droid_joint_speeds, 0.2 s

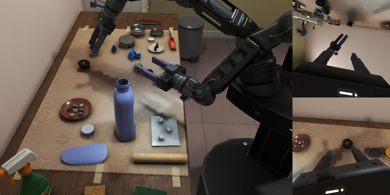R joints 36 36 -61 70 65 58 -77, 330 -811 131, 46 -27 -85, -50 -86 0, 69. L joints -83 82 -40 87 -26 -73 -135, 330 -486 176, -5 -100 0, 100 -5 -1, 72. Torso joints 475. Camera 1007 99 781, -57 -50 -65, -66 75 0

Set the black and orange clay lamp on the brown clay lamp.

done
